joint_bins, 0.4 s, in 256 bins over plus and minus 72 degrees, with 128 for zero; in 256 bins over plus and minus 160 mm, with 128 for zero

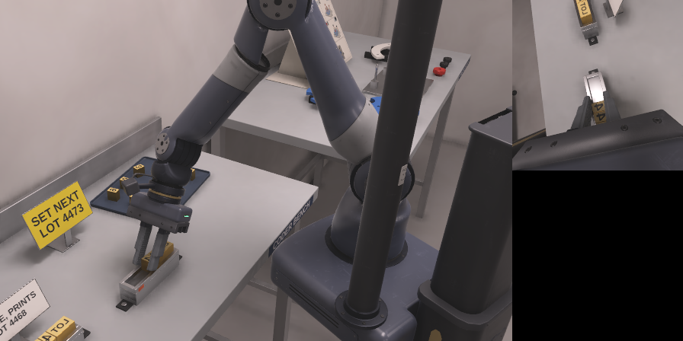R joints -46 39 106 55 35 -113, 277 377 58, -20 48 -86, 92 39 0, 23. Torso joints 544. Base. Camera -456 751 740, 65 -56 -51, -63 -77 4

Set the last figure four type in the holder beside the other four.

128 128 128 130 127 126 88 128 128 128 128
